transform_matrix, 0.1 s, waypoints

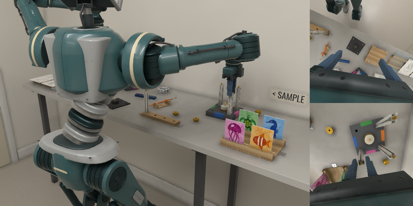R 512 -365 132, 0 -1 -100, 99 -11 0, 25. L 367 255 285, 0 0 -100, 0 100 0, 110. Base. Camera -747 -707 562, 81 47 -35, 50 -87 -1
right matrix: 0.110 0.994 0.003 0.512 0.994 -0.110 -0.008 -0.365 -0.008 0.004 -1.000 0.132; gripper: 0.025
left matrix: -1.000 -0.002 0.001 0.367 -0.002 1.000 0.000 0.255 -0.001 0.000 -1.000 0.285; gripper: 0.110
base: 0.000 0.000 0.000

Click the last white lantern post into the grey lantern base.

right matrix: 0.117 0.993 0.001 0.496 0.993 -0.117 -0.005 -0.317 -0.005 0.001 -1.000 0.192
base: 0.000 0.000 0.001
